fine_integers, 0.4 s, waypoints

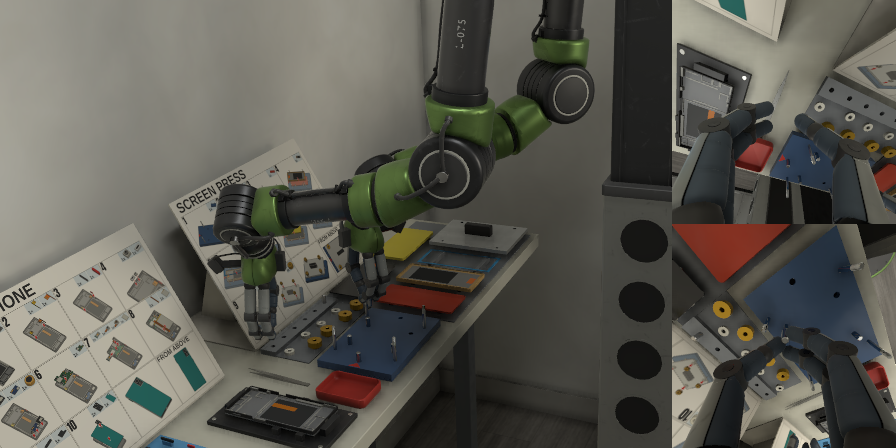R 378 17 881, 1 0 -100, -88 48 -1, 0, tips 0 -7 145, 12 10 147, -12 5 145. L 465 207 893, 0 0 -100, 31 -95 0, 23, tips 0 21 146, 12 -20 147, -12 -20 147. Base. Camera -354 1346 1599, 47 -80 -36, -87 -48 -8
37831,1664,88051,-16049,26941,-42,0,0,-693,14517,1151,1039,14685,-1151,471,14497,46519,20746,89329,31010,4878,9,2316,0,2056,14559,1151,-1975,14691,-1152,-1964,14662,0,0,0

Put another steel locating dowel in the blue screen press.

30717,2749,86052,-13536,28308,8,0,0,-366,14334,1151,496,14461,-1152,480,14485,46525,20750,89324,31011,4877,10,2330,0,1980,14552,1152,-1949,14684,-1151,-1976,14657,-14,-2,-1
